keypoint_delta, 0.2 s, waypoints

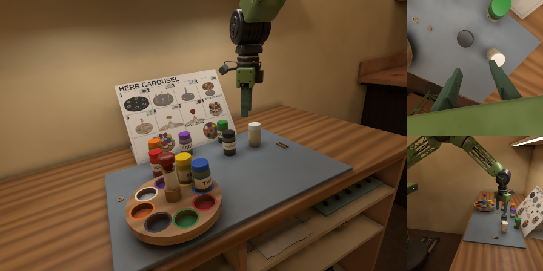R 112 214 661, -7 100 1, 32 1 95, 58. Base. Camera 372, -4 39 92, 99 11 0

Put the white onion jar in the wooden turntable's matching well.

R521510540508501495510499503 B500500500
